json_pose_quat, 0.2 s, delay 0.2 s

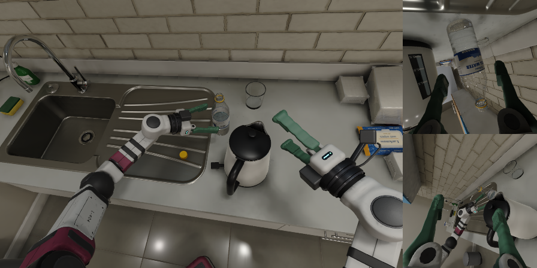R 575 196 336, 10 97 -23, 21 -24 -95, 100. L 551 467 115, 90 -23 -37, 26 96 4, 95. Camera 332 88 741, 21 47 -86, 81 -58 -12
{"right": {"position": [0.575, 0.196, 0.336], "rotation": [0.612, -0.781, -0.053, -0.108], "gripper": 0.100}, "left": {"position": [0.551, 0.467, 0.115], "rotation": [0.560, 0.120, 0.818, -0.060], "gripper": 0.095}}

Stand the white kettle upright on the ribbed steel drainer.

{"right": {"rotation": [0.612, -0.782, -0.052, -0.109]}, "left": {"position": [0.513, 0.456, 0.138], "rotation": [0.589, 0.245, 0.769, 0.037]}}
